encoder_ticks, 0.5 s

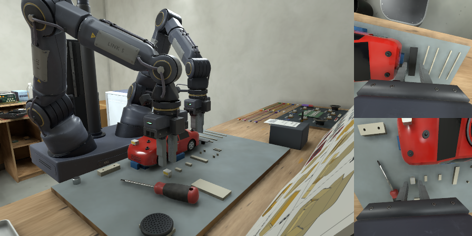R joints -13 38 5 86 -25 64 31, 510 -103 62, 0 0 -100, 1 100 0, 25. L joints -22 22 -11 110 -19 54 30, 414 159 59, 1 0 -100, -10 99 0, 32. Torso joints 404. Base. Camera 881 -495 298, -64 74 -23, 76 65 -1
1895,2486,2110,3025,1763,2780,2404,25,1793,2304,1923,3295,1829,2660,2392,32,404,0,0,2048

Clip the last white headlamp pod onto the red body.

1904,2506,2102,3046,1754,2737,2409,25,1793,2304,1923,3295,1829,2660,2392,32,404,0,0,2048
